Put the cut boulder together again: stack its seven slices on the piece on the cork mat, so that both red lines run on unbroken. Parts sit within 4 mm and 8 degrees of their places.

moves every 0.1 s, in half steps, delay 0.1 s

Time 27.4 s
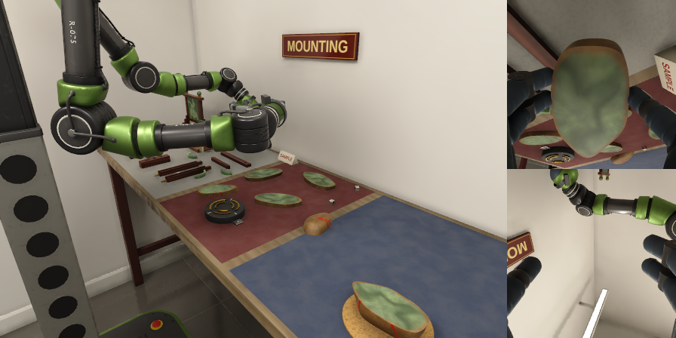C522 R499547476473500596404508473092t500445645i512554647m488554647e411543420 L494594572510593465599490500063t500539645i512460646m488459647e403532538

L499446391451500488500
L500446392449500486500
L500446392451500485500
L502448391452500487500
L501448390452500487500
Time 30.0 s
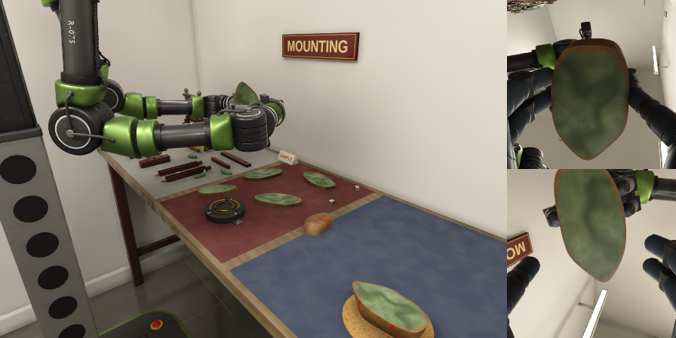C522 R498547479472500596404508472095t500443646i512555647m488555647e410543419 L494556494527500404593474526063t500539645i512460646m488458647e383543515

R478498553
R485498540
R490498522
hold
hold
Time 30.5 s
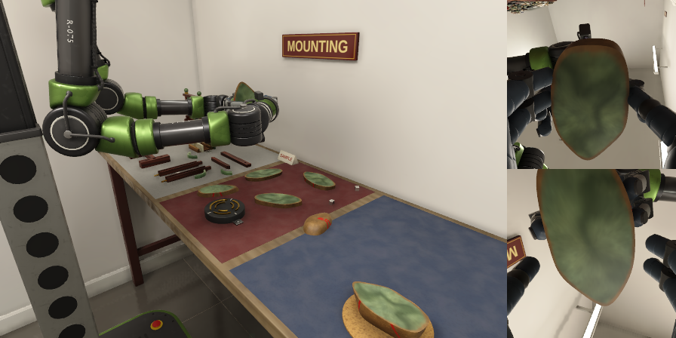C522 R494547489472499596404508472095t500443645i512556647m488556647e409543415 L494556494527500404593474526063t500539645i512460646m488458647e383543515

hold
Rt500504500i500497500m500497500 L497498499
Rt500512500i500489500m500489500
Rt500512500i500489500m500489500
Rt500512500i500489500m500489500
Rt500512500i500488500m500488500
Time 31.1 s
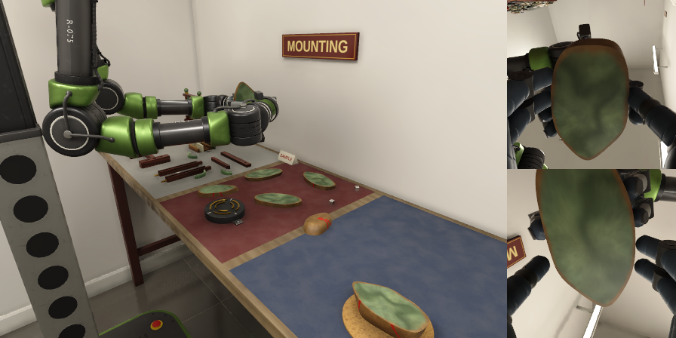C522 R494547489472499596404508472074t500454645i512546647m488546647e408542415 L494556494527500404593474526063t500539645i512460646m488458647e383543515

Rt500512500i500501500m500488500
Rt500503500i500498500m500498500
Rt500512498i500490499m500491499
Rt500520496i500481498m500484498
Rt500523495i500480498m500481497
Rt500524495i500478497m500479497
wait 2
L497498499t500488499i500510499m500511499
Lt500499500i500501500m500501500
Lt500501500i500499500m500499500
Lt500502500i500497500m500497500
Lt500503500i500497500m500497500
